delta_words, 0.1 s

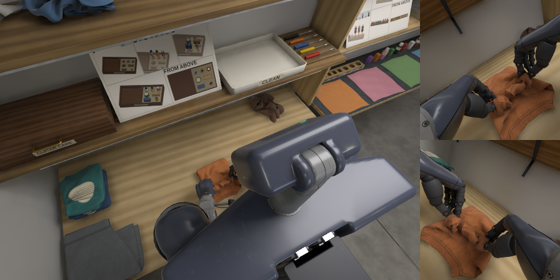R 98 1014 455, -36 93 8, -64 -31 70, 1, tips 16 39 125, 22 55 127, 5 55 126, -13 47 122, -28 49 109. L -9 1012 394, 12 93 34, 24 30 -92, 2, tips 15 -38 125, 23 -54 127, 3 -55 126, -12 -47 122, -27 -49 109. Base. Camera 1063, -1 84 55, 100 1 0

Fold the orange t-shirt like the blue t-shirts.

R right 1 near 1 tipright 1 close 1t503535482i497478490m499490495r500502500l499502500 L near 1 tipaway 0 close 2t502483493i497511495m501505497r500497500l499498500 B500500500
